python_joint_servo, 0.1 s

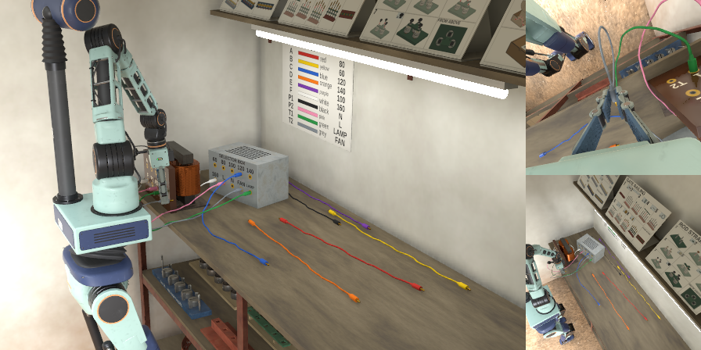R joints -81 26 -32 129 19 29 49, 274 285 101, 7 -3 -100, 24 97 -1, 12. Torso joints 423. Base. Camera -509 -1988 966, 43 84 -31, 89 -46 -1
arm.servo_j([-1.418, 0.448, -0.566, 2.244, 0.326, 0.512, 0.855])
arm.gripper.move(0.012)
torso.move(0.423)
base.move(0.000, 0.000, 0.000)

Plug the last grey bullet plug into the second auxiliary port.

arm.servo_j([-1.453, 0.518, -0.516, 2.099, 0.322, 0.577, 0.853])
arm.gripper.move(0.000)
